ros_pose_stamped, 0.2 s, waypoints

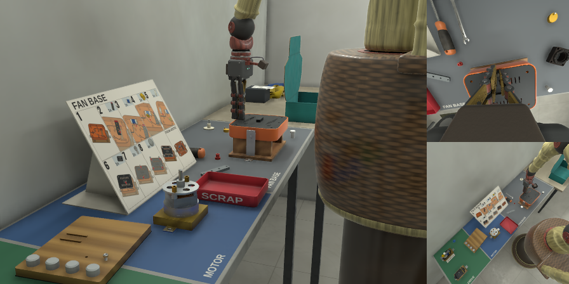R 548 -260 119, 0 1 -100, 2 -100 -1, 7. Base. Camera -88 995 414, 49 -83 -27, -86 -51 0
pose: {position: {x: 0.5482, y: -0.2597, z: 0.1187}, orientation: {x: -1.000, y: -0.012, z: -0.001, w: 0.004}}
gripper: {position: 0.0072}
base: {forward: 0.0000, left: 0.0000, turn_left: 0.000}

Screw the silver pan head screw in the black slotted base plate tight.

pose: {position: {x: 0.5480, y: -0.2624, z: 0.1188}, orientation: {x: -0.986, y: 0.166, z: -0.001, w: 0.004}}
gripper: {position: 0.0004}
